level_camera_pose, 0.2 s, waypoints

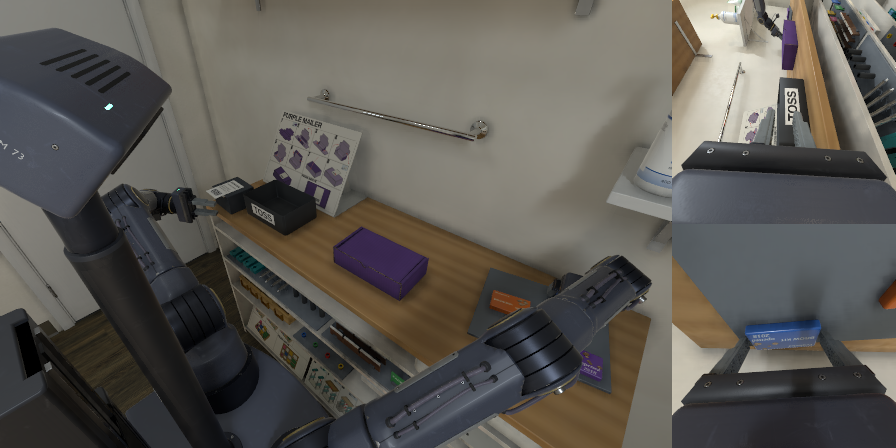R 564 629 546, 28 82 50, -87 0 49, 103. L -423 571 914, 99 7 -15, -7 100 2, 25. Base. Camera 1433, -2 58 82, 100 3 0
R641657386528582550413500549103 L394643479599507485493600502025 B500500500

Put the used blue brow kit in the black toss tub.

R641657386529582550413500550079
